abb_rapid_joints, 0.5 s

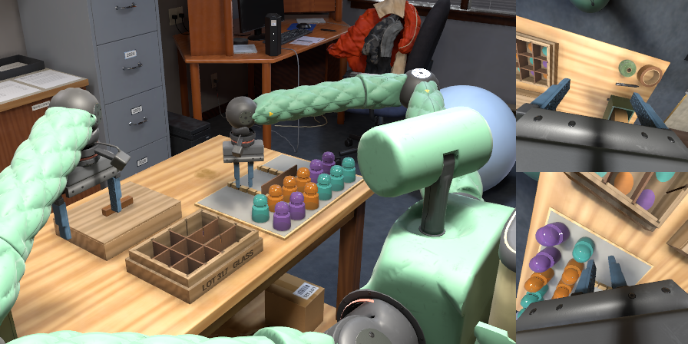R joints 119 58 -113 112 -75 86 -80, 705 -318 126, 0 1 -100, 76 65 0, 24. L joints 127 57 -98 115 118 -103 60, 610 277 326, 0 0 -100, 0 100 0, 110. Torso joints 491. Base. Camera -214 875 883, 53 -73 -43, -81 -58 -2
T_ROB_R: MoveAbsJ [119.5,57.8,-113.4,112.3,-75.2,85.8,-79.8], vmax, fine, tool0;
T_ROB_R: g_MoveTo 23.9;
T_ROB_L: MoveAbsJ [127.3,57.4,-97.6,115.4,118.3,-102.7,59.9], vmax, fine, tool0;
T_ROB_L: g_MoveTo 110.0;
Set_torso [490.5];
Set_base [0.0,0.0,0.0];

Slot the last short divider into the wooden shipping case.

T_ROB_R: MoveAbsJ [121.5,65.2,-116.2,107.9,-77.2,88.3,-68.5], vmax, fine, tool0;
T_ROB_L: MoveAbsJ [127.2,57.4,-97.7,115.5,118.2,-102.6,59.9], vmax, fine, tool0;
